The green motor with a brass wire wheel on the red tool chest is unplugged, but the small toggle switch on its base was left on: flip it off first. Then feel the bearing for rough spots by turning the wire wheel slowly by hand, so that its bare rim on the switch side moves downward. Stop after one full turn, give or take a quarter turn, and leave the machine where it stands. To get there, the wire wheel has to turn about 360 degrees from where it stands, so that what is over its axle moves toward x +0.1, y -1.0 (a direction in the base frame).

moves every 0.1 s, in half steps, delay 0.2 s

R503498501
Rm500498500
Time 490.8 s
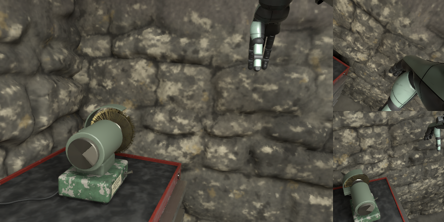C512 R551500400500600500526500597096t515488623i521606624m504606625r487607622e565463362

Ri498500500m500481499r500489501
R504498502i496500500m500456485r500458494
Ri495500500m502445462r502437467
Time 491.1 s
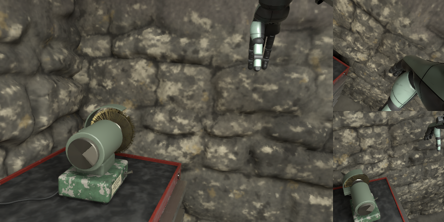C512 R551500400500600500526500597096t515488623i521606624m504605625r487606622e565463362

Rm502458456r503449447
Ri498500500m502482469r502477457
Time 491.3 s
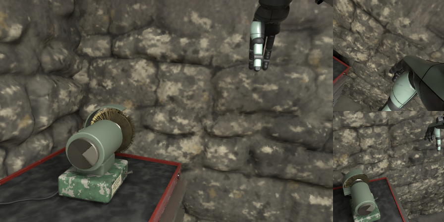C512 R551500400500600500526500597081t515488623i517606624m504562610r488563614e565463362

Rr501496479
Rm500499494r500499493
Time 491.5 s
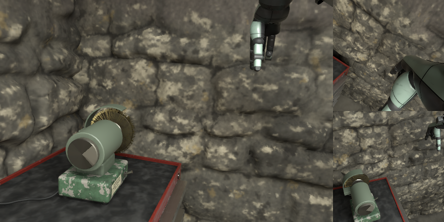C512 R551500400500600500526500597071t515488623i516604624m506544582r490540575e565463362

Ri499500500m500500495r500500495
R498512504500500504500t500503501i500496501
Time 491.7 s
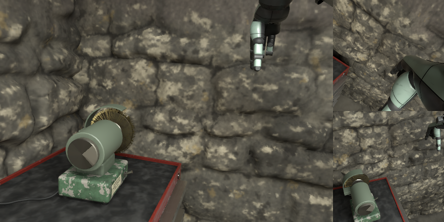C512 R551500400500600500526500597072t515488623i516605624m506544578r490539570e565463362

R490532506501500509500t500507501i500493501
R477564509502498515500t500510501i500490501
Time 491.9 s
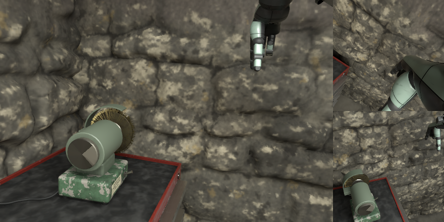C512 R551500400500600500526500597071t515488623i515604624m506544575r490540567e565463362

R465594512505498523500t500511500i500490500
R453618515506496529500t500511500i500490500
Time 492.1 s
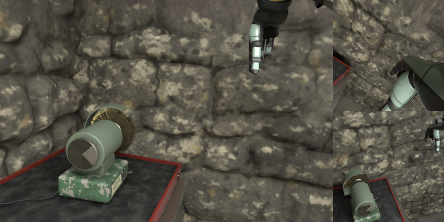C512 R550503401498600500525500597064t515493624i515599625m506544574r490540566e565464362

R442632516508496537500t500511500i500490500
R434636519509494539500t500511500i500490500
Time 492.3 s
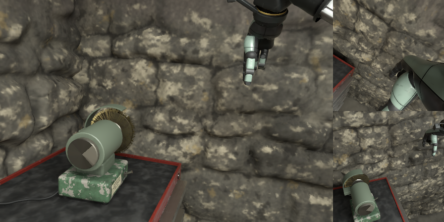C512 R545512402490600502525501597051t515501624i515591625m506544574r490540566e566474362

R430636519509494541500t500511500i500489500
R427628519509494541500t500511500i500489500
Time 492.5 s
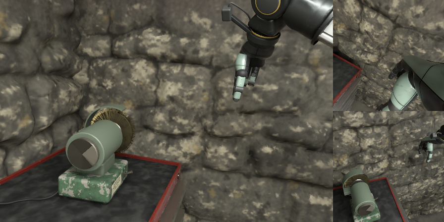C512 R541520403483599503524501597044t515506624i515586625m506544574r490540566e566479362

R426618517510496543500t500510500i500495500
R423608516510496543500t500507500i500496500
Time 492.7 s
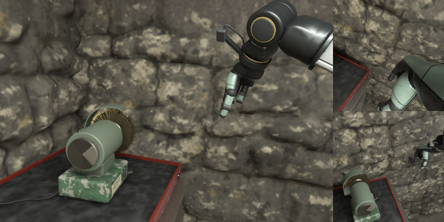C512 R534533405471595506522501598031t515515624i515578625m506544574r490540566e566495362

R422598517510496543500t500502500i500496500
R420590515507494542500t500498500i500499500
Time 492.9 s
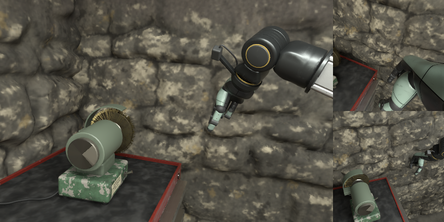C512 R527542406460591508521501598025t515520624i515576625m506544574r490540566e566505362

R419580517507494542500t500503500i500496500m500500499r500500499
R420568515509494541500t500501500i500499500m501500500
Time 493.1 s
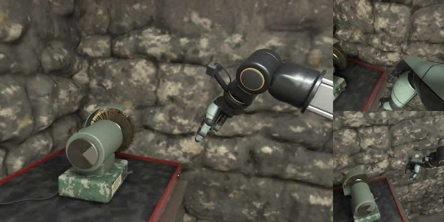C512 R520549408450586509519501598023t515520624i515573625m506544574r490540566e564513362

R424556513509496539500t500503500i500497500m501500500
R435544512508496533500t500509498i500491498m500500498r500501498
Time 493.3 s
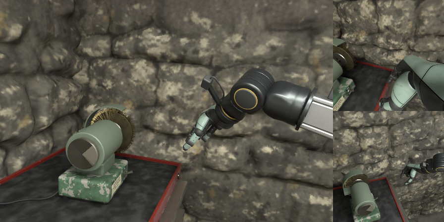C512 R514555409441580510517501598021t515522624i516572625m506544574r490540566e563521363

R449530508505498527500t499500500i499500500m499500501r500500501
R466518506502498520500t500498500r500500501
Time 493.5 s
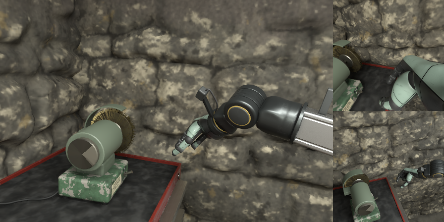C512 R508559410434574511516500599018t515524624i515569625m507544573r490540565e561527363

R481508504
hold
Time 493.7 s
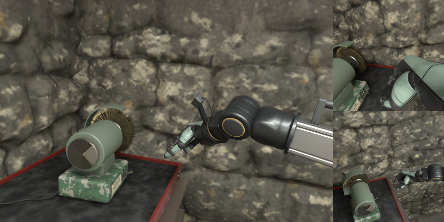C512 R505561410430571511516500599016t515525624i515569625m506543573r490540565e560529363

hold
hold
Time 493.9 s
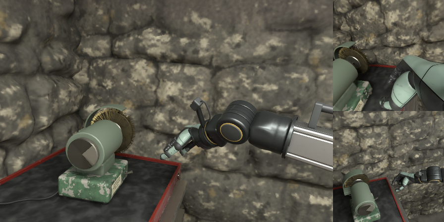C512 R503561410428568511516500599021t515522624i515571625m506544575r490540566e559531364

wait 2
R504498502
R507496503
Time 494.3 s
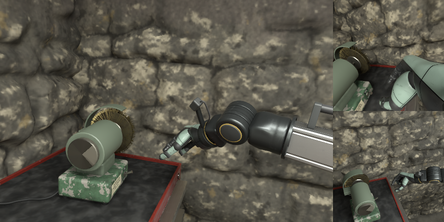C512 R503561410428568511516500599021t515522624i515571625m506544575r490540566e559531364

hold
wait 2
R498500504
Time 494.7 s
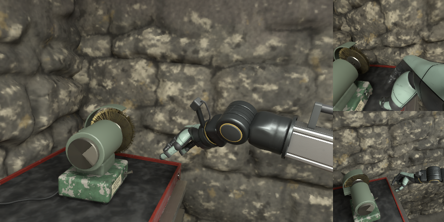C512 R503561410428568511516500599021t515522624i515571625m506544575r490540566e559531364

R477514509
R449532517
R423548523
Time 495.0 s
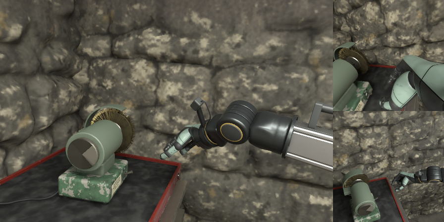C512 R503561411428568511516500599021t515522624i515571625m506544575r490540566e559532364

R407558528
R408556525
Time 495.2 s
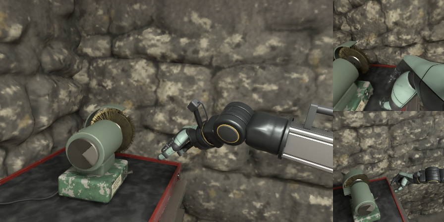C512 R499564412428568511516500599021t515522624i515571625m506544575r490540566e553534366

R416554520
R437544515
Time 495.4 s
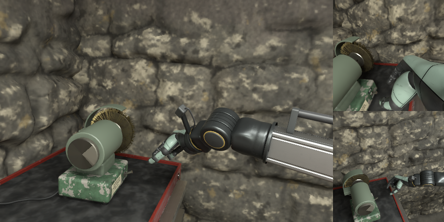C512 R491568414428568511516500599021t515522624i515571625m506544575r490540566e546538368

R455538511
R475532506
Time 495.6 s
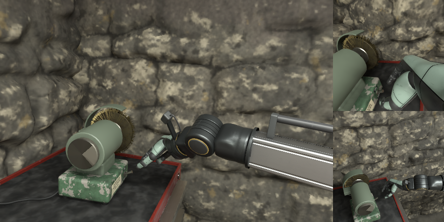C512 R484573415428568511516500599021t515522624i515571625m506544575r490540566e540542370

R488530503
R496528500
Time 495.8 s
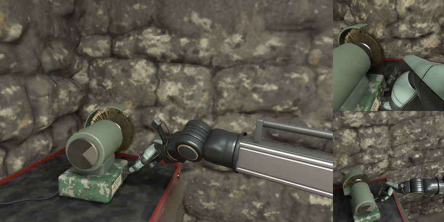C512 R481576416428568511516500599021t515522624i515571625m506544575r490540566e537544371

R498526501
R501524502
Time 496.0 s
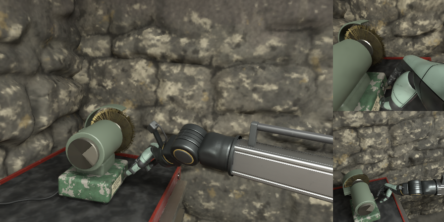C512 R480578416428568511516500599021t515522624i515571625m506544575r490540566e537546371

R501522502
R503516501
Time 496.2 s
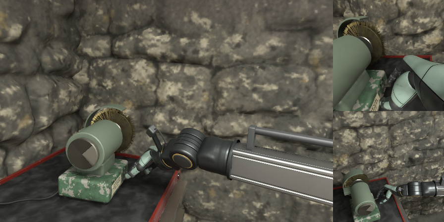C512 R480580416428568511516500599021t515522624i515572625m506544575r490540566e536548371

Ri500499500
hold
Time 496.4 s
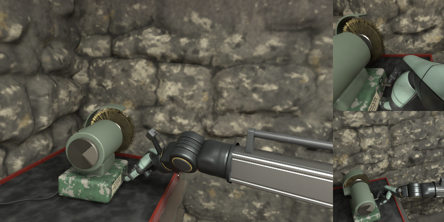C512 R480582416428568511516500599021t515522624i515572625m506544575r490540566e536550371

hold
hold
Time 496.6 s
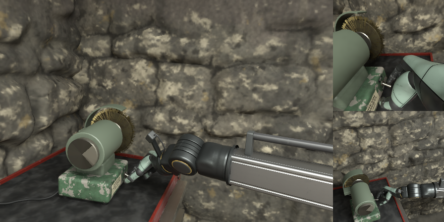C512 R480583416428568511516500599021t515522624i515572625m506544575r490540566e536550371

R512482504
R522466510
R533438527501502502500
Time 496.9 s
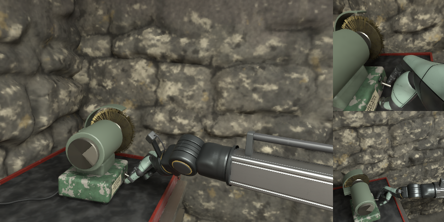C512 R480583416428568511516500599021t515522624i515571625m506544575r490540566e537550371

R539418544
R537400569
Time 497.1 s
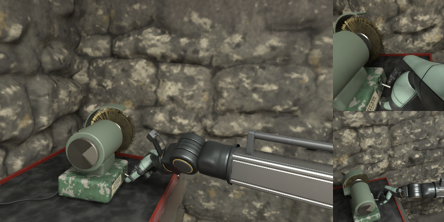C512 R480582417428568511516500599021t515522624i515571625m506544575r490540566e537549371

R531392586501500502500
R523386596500500504500
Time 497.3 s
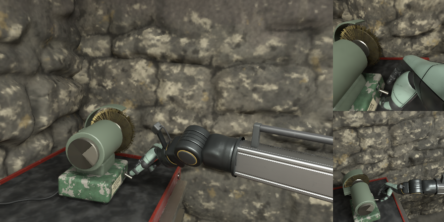C512 R483576419428568512516500599021t515522624i515571625m506544575r490540566e540544373

R512386598501500506500
R499394587501500509500
